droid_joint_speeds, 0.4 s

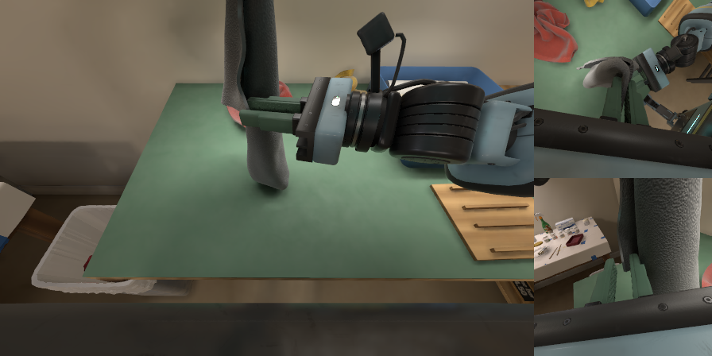R joints 114 47 -77 133 50 -22 39, 448 19 229, 32 94 -14, 95 -32 0, 19. L joints 150 25 -66 83 116 -94 13, 484 41 412, 14 -50 -85, -87 -47 13, 6. Torso joints 313. Base. Head 0 55. Camera 215 0 402, 57 0 -82, 0 -100 0

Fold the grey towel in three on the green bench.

[0.00, 0.00, 0.00, 0.00, 0.00, 0.00, 0.00, 0.83, 0.07, 0.02, -0.06, 0.14, -0.10, 0.07, 0.42, 0.95, 0.000, 0.000, 0.000, 0.000, 0.00, 0.00]
